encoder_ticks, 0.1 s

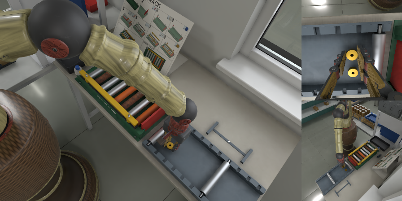R joints 54 38 31 72 0 39 -43, 418 -526 833, -1 1 -100, 18 98 1, 28. Torso joints 263. Camera 59 -618 1694, 48 27 -84, 57 -82 6
2659,2482,2400,2870,2049,2496,1556,28,263

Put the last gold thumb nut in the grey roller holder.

2658,2490,2405,2868,2050,2482,1552,24,263
